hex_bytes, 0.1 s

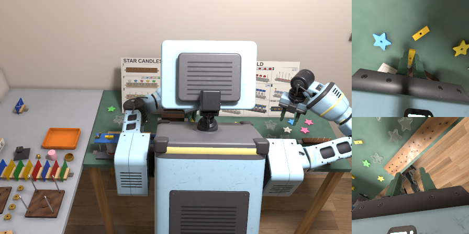R 493 913 960, 0 100 0, 86 0 -52, 44. L 98 1119 1176, 0 100 0, -91 0 -42, 12. Base. Camera 1164, 1 68 73, 100 -1 0

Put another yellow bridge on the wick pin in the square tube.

8008008008008008009A38088F177B8037FA739FF2800800800
